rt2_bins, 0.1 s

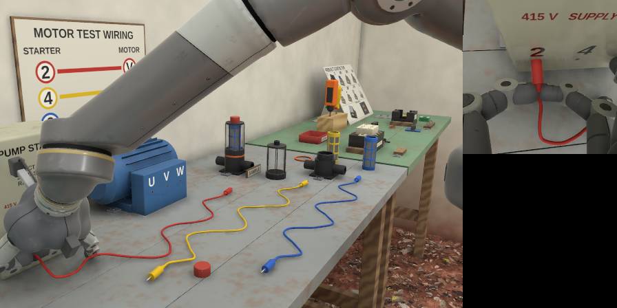R 667 512 35, 66 -4 -75, 1 -100 6, 0, tips 0 -13 153, 30 94 176, 0 6 156, -30 95 177. Base. Camera 21 794 372, 62 -75 -25, -77 -64 1

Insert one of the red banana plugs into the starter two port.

0 125 130 128 128 128 128 255 128 128 128 128 128 128 128 128 128 128 128 128 128 128 128
